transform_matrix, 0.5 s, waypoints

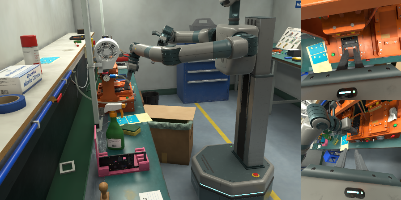R 547 -134 278, 50 55 -66, 0 -77 -64, 30. L 744 -33 132, 31 1 -95, 1 -100 0, 20. Base. Camera 784 1659 632, -11 -94 -33, -99 13 -3
right matrix: 0.866 -0.001 0.501 0.547 -0.322 -0.768 0.554 -0.134 0.384 -0.641 -0.665 0.278; gripper: 0.030
left matrix: 0.950 0.008 0.311 0.744 0.007 -1.000 0.006 -0.033 0.311 -0.004 -0.950 0.132; gripper: 0.020
base: 0.000 0.000 0.000

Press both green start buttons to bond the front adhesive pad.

right matrix: 0.866 -0.001 0.500 0.547 -0.321 -0.768 0.554 -0.135 0.383 -0.641 -0.665 0.278
left matrix: 0.950 0.008 0.311 0.744 0.006 -1.000 0.006 -0.034 0.311 -0.004 -0.950 0.127; gripper: 0.042
